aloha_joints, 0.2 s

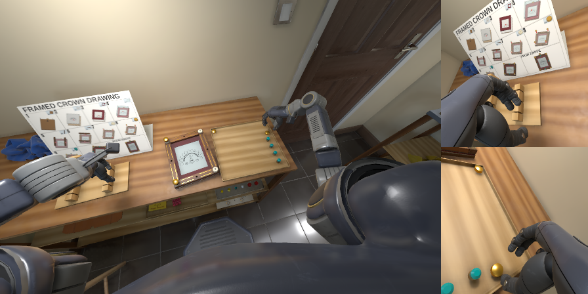R joints 60 46 -49 66 63 -76 -53, 541 -386 876, 0 0 -100, 81 59 0, 37, tips 15 21 124, 24 72 125, 7 73 125, -10 40 66, -22 39 59. L joints 83 95 -102 134 47 -75 91, 373 309 1001, 0 0 -100, -87 -50 0, 35, tips 15 -22 124, 24 -71 125, 7 -72 125, -10 -40 66, -21 -39 60. Torso joints 620. Base. Head -13 57. Camera 101 -16 1467, 52 -12 -84, -22 -97 0
[1.445, 1.653, -1.783, 2.346, 0.817, -1.317, 1.584, 0.36, 0.015, -0.022, 0.124, 0.024, -0.071, 0.125, 0.007, -0.072, 0.125, -0.010, -0.040, 0.066, -0.021, -0.039, 0.060, 1.047, 0.804, -0.858, 1.156, 1.094, -1.322, -0.927, 0.39, 0.015, 0.021, 0.124, 0.024, 0.072, 0.125, 0.007, 0.073, 0.125, -0.010, 0.040, 0.066, -0.022, 0.039, 0.059, 0.620, 0.000, 0.000, 0.000, -0.227, 1.000]

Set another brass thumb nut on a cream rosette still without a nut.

[1.445, 1.653, -1.783, 2.346, 0.817, -1.317, 1.583, 0.36, 0.015, -0.022, 0.124, 0.024, -0.071, 0.125, 0.007, -0.072, 0.125, -0.010, -0.040, 0.066, -0.021, -0.040, 0.059, 1.043, 0.799, -0.856, 1.131, 1.093, -1.304, -0.949, 0.38, 0.015, 0.021, 0.124, 0.024, 0.072, 0.125, 0.007, 0.073, 0.125, -0.010, 0.040, 0.066, -0.021, 0.039, 0.059, 0.620, 0.000, 0.000, 0.000, -0.225, 0.999]
